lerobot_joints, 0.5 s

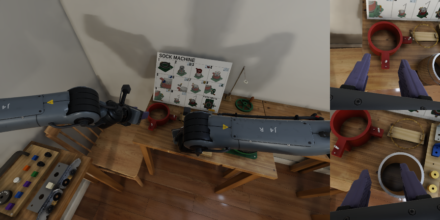R joints 103 18 -110 109 -66 -29 -18, 539 -34 165, 59 7 -80, 25 -96 10, 52. L joints 115 44 -122 115 -41 -19 -44, 583 154 216, 62 -24 -75, -34 -94 2, 50. Torso joints 599. Base. Camera 234 8 714, 60 6 -80, 11 -99 0
{"right_j1.pos": 103.3, "right_j2.pos": 18.0, "right_j3.pos": -109.9, "right_j4.pos": 109.0, "right_j5.pos": -66.4, "right_j6.pos": -29.2, "right_j7.pos": -17.5, "right_grip.pos": 56, "left_j1.pos": 115.5, "left_j2.pos": 43.8, "left_j3.pos": -122.1, "left_j4.pos": 114.9, "left_j5.pos": -41.3, "left_j6.pos": -19.5, "left_j7.pos": -44.1, "left_grip.pos": 53, "t1.pos": 599.2, "forward.pos": 0.0, "left.pos": 0.0, "turn_left.pos": 0.0}

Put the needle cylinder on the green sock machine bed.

{"right_j1.pos": 104.8, "right_j2.pos": 7.0, "right_j3.pos": -114.0, "right_j4.pos": 106.0, "right_j5.pos": -73.8, "right_j6.pos": -30.5, "right_j7.pos": 13.0, "right_grip.pos": 52, "left_j1.pos": 108.8, "left_j2.pos": 37.9, "left_j3.pos": -123.3, "left_j4.pos": 114.5, "left_j5.pos": -38.5, "left_j6.pos": -33.9, "left_j7.pos": -37.5, "left_grip.pos": 53, "t1.pos": 598.9, "forward.pos": 0.0, "left.pos": 0.0, "turn_left.pos": 0.0}
